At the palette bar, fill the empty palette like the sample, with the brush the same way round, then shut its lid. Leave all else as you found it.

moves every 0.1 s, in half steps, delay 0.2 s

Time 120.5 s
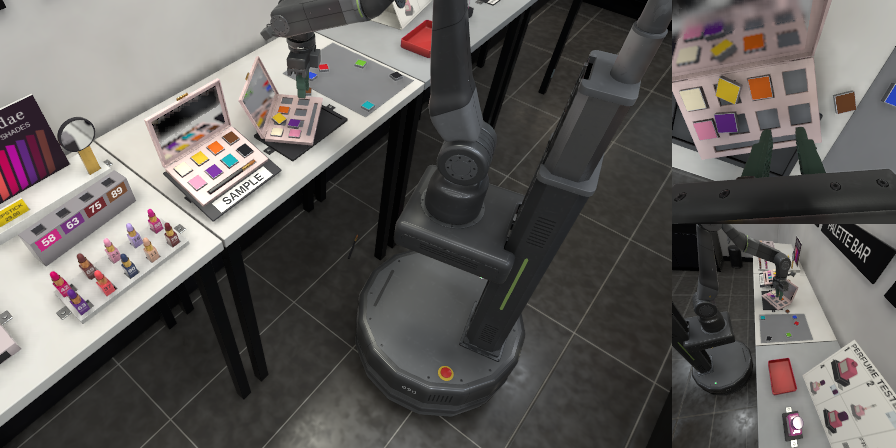C550 R481699529500600500517500598025e544593483

hold
hold
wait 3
R502498498
R501498496
hold
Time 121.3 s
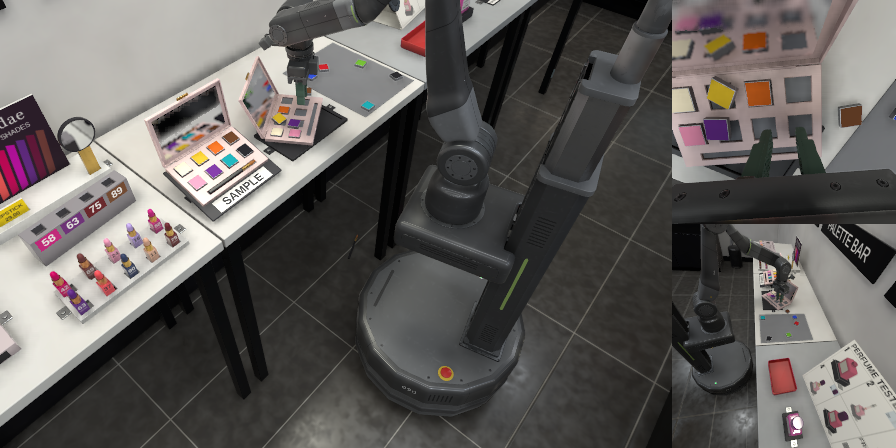C550 R480702529500600500513500599025e543593484

hold
hold
R502510500
R502520500502500502500
R502524500
R502522498
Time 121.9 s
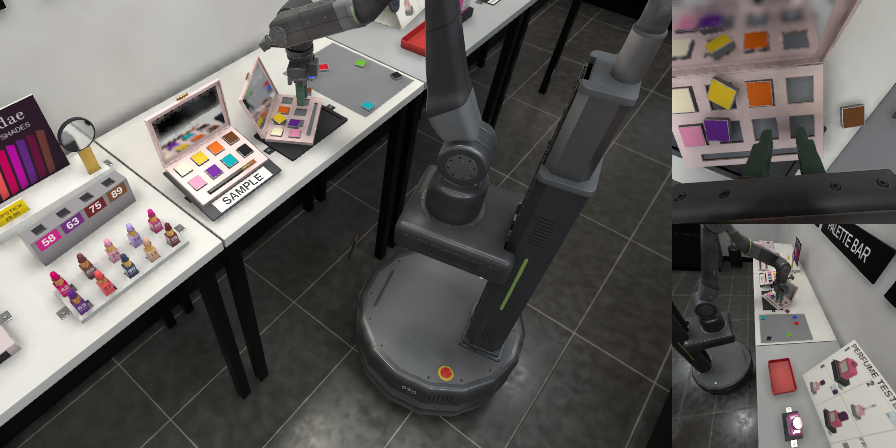C550 R480704529500600500513500599025e542593484

R500516500
R500508500
R502502500
hold
R502500500500500500487
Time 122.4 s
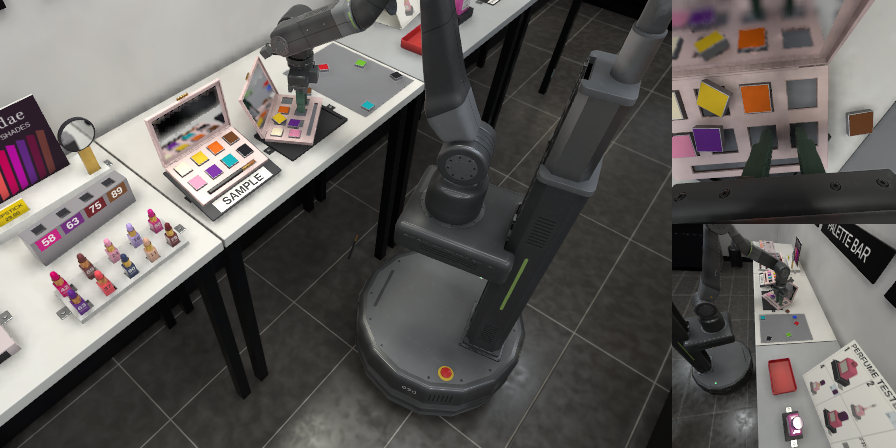C550 R480708529500600500513500599025e540594485

hold
hold
hold
hold
hold
hold
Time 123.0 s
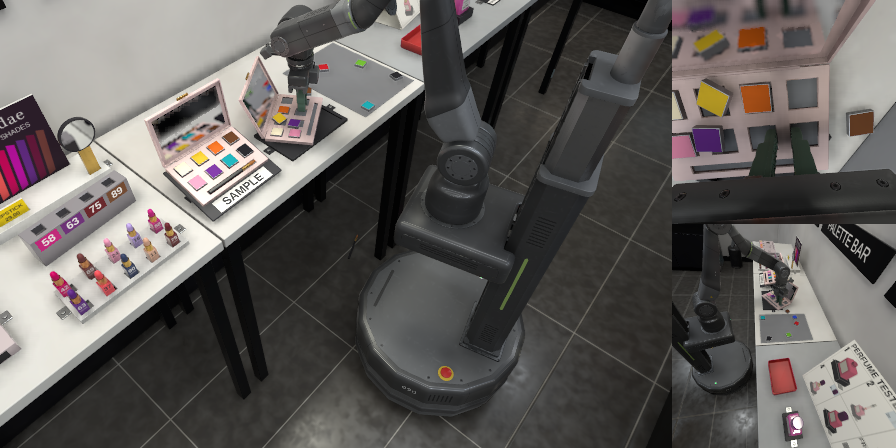C550 R480708528500600500513500599016e540594485

R502498498500500500496
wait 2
R504498497500502500500
R506498497500504500500
R507498495500510500500
R511498490500514500500
R512498488500518500500
R514498488500522500500
R516498485500524500500
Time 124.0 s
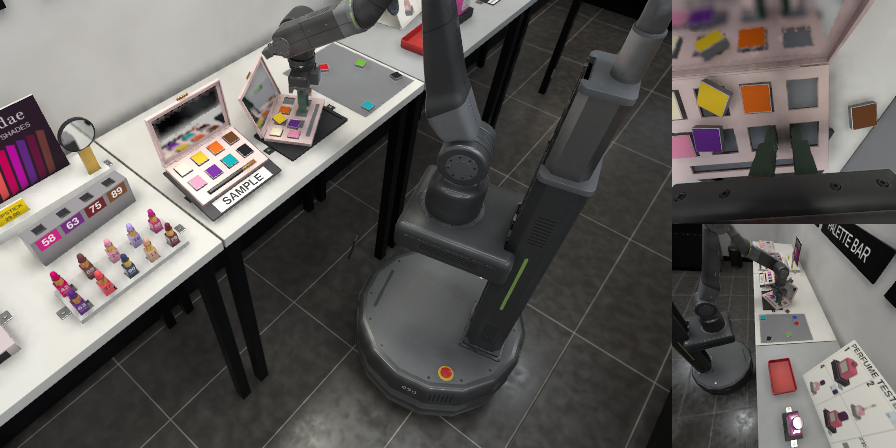C550 R482708527500600500521500598016e542594484

R518498483500524500500
R516498483500524500500
R516498483500524500500
R516498483500524500500
R516498483500524500500
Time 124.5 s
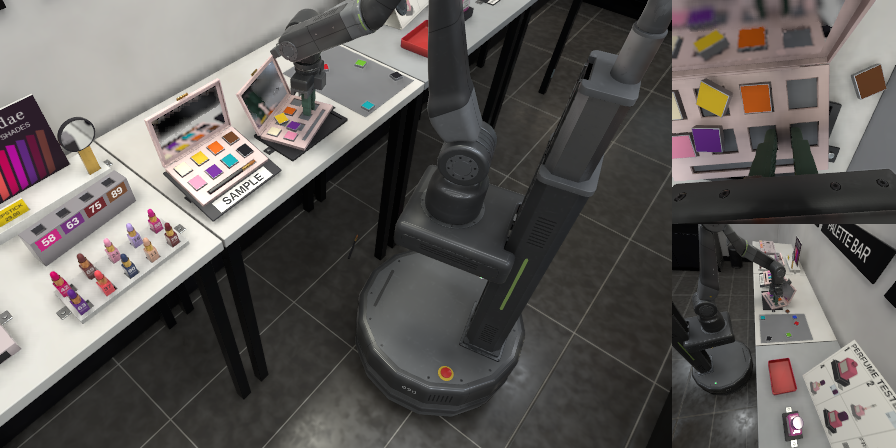C550 R486708523500600500542500591016e545592481

R514498484500522500500
R510498486500520500500
R508498489500516500500
R508498489500514500500
R507498491500510500500
